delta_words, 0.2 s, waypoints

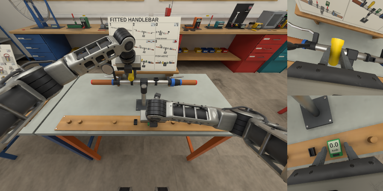R 42 457 259, 0 94 34, 100 0 -1, 56. L -68 303 449, 0 94 35, 100 0 0, 31. Base. Head 0 46. Camera 1344, 0 72 70, 100 0 0

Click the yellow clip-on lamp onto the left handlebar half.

R right 0 L right 1 up 4 tipaway 0 close 10 B500500500
